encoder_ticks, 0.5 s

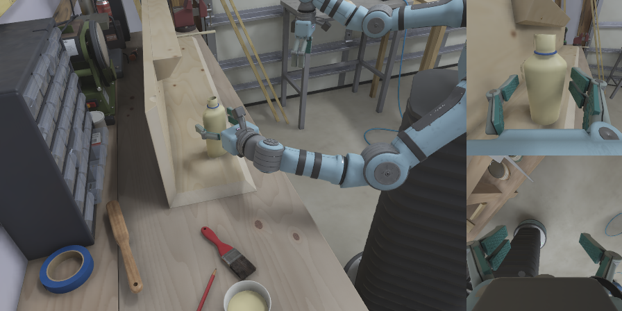R joints 70 0 45 0 -115 0, 553 -212 1126, 0 0 -100, 0 -100 0, 120. L joints 36 25 59 -86 45 -73, 650 283 1136, 86 -50 -11, -50 -87 0, 91. Torso joints 487. Camera 239 951 1635, 38 -69 -62, -90 -44 -6
2842,2048,2564,2048,737,2048,120,2456,2333,2723,1065,2555,1219,91,487

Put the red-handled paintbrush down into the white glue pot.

2845,2049,2556,2048,742,2048,120,2326,2455,2946,996,2523,1537,91,487
